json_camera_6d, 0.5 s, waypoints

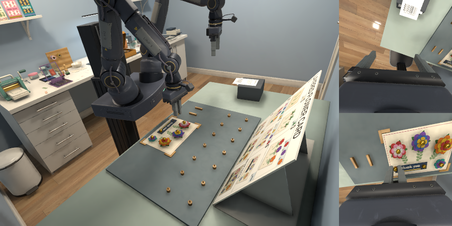R 36 -3 854, 13 84 53, -66 47 -59, 12. L 246 -336 1025, 12 84 53, -36 54 -76, 110. Base. Camera 522, -13 -84 -53
{"right": {"position": [0.036, -0.003, 0.854], "rotation": [0.745, 0.273, -0.609, -0.656, 0.470, -0.591], "gripper": 0.012}, "left": {"position": [0.246, -0.336, 1.025], "rotation": [0.924, 0.097, -0.369, -0.361, 0.538, -0.762], "gripper": 0.110}, "base": [0.000, 0.000, 0.000]}

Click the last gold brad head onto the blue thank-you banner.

{"right": {"position": [0.014, 0.015, 0.878], "rotation": [0.738, 0.278, -0.615, -0.663, 0.468, -0.585], "gripper": 0.008}, "left": {"position": [0.247, -0.336, 1.025], "rotation": [0.924, 0.096, -0.370, -0.361, 0.538, -0.762], "gripper": 0.110}, "base": [0.000, 0.000, 0.000]}
